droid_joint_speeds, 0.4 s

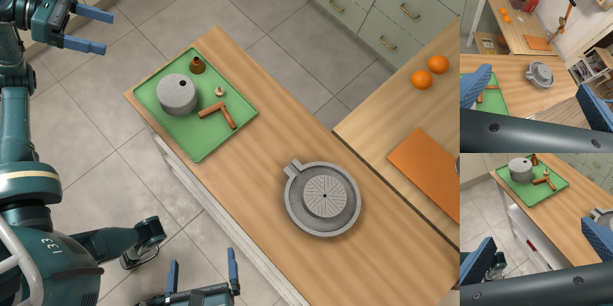R joints 62 42 -29 126 -85 79 -12, 383 -64 1202, 24 80 -55, 97 -14 21, 110. L joints 11 76 59 113 -75 90 27, 342 420 1352, 86 -37 -35, -23 -89 39, 110. Torso joints 421. Base. Camera 421 -108 1971, 11 30 -95, 94 -34 1

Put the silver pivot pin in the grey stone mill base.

[0.00, 0.01, 0.02, 0.03, 0.01, 0.00, 0.02, 0.00, 0.01, 0.00, 0.03, 0.02, 0.01, 0.02, 0.02, 0.00, 0.000, 0.211, 0.064, 0.385]
